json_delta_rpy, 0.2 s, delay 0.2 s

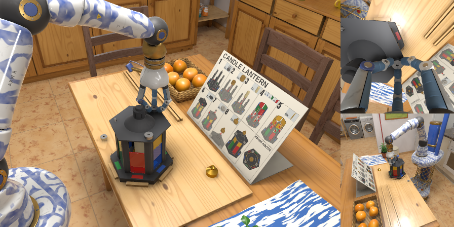R 558 -38 203, -2 0 -100, 93 -36 -2, 19, tips 0 -17 146, 16 8 145, -14 10 145. Base. Camera -13 -537 763, 63 48 -61, 62 -78 3

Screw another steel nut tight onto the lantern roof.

{"arm": {"position": {"x": 0.0, "y": -0.6, "z": 0.1}, "rotation": {"roll": -0.2, "pitch": -0.1, "yaw": -7.4}, "grip": 0.02, "thumb": {"thumb_x": 0.0, "thumb_y": 2.4, "thumb_z": -2.4}, "index": {"index_x": -3.5, "index_y": -1.2, "index_z": -3.3}, "middle": {"middle_x": 2.5, "middle_y": -2.6, "middle_z": -3.0}}}
